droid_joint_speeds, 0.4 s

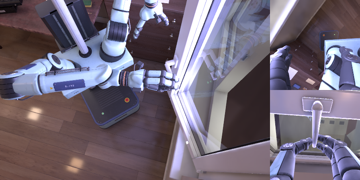R joints 2 33 59 104 -159 25 109, 604 233 1469, 62 78 0, 0 1 100, 10, tips 0 -18 176, 15 13 178, -15 15 178. L joints -31 -35 -12 119 -70 126 63, 225 360 1301, 0 0 -100, 0 -100 0, 152, tips 0 92 177, 15 -91 178, -15 -91 178. Torso joints 575. Camera 819 -9 2235, -33 12 -93, 49 87 -6

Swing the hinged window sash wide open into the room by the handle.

[0.79, 0.18, 0.63, 0.02, -0.12, -0.74, 0.13, 1.00, 0.000, 0.000, 0.000, 0.000, 0.000, 0.000, 0.000, 0.000, 0.000, 0.00, 0.00, 0.00, 0.00, 0.00, 0.00, 0.00, 0.00, 0.000, 0.000, 0.000, 0.000, 0.000, 0.000, 0.000, 0.000, 0.000, 0.000]
